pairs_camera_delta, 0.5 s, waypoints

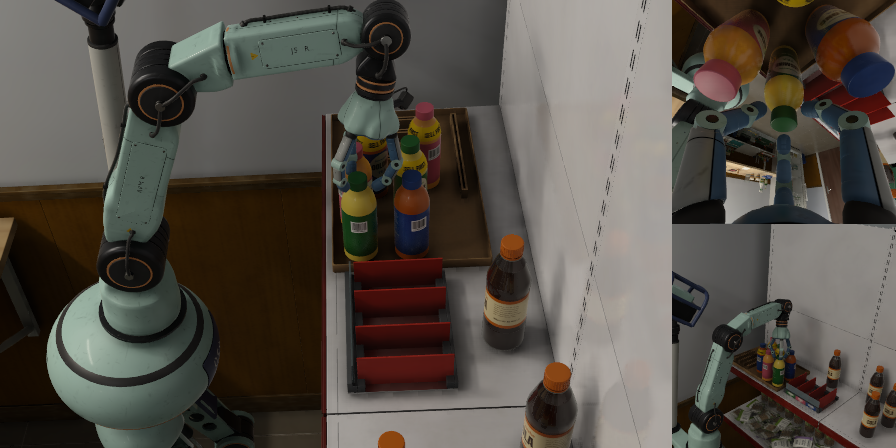R 35 -74 1526, -15 84 52, 32 54 -78, 46, tips 0 -31 146, 27 15 147, -27 15 146. Base. Camera 1199, -6 -71 -70

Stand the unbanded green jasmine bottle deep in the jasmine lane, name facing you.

position x=+0 y=+3 z=+3 rotation rx=+0.1 ry=+0.0 rz=-0.1 grip=-9 thumb thumb_x=+0 thumb_y=+4 thumb_z=+0 index index_x=-4 index_y=-3 index_z=+0 middle middle_x=+4 middle_y=-2 middle_z=+0 | base forward=+0 left=+0 turn_left=+0.0
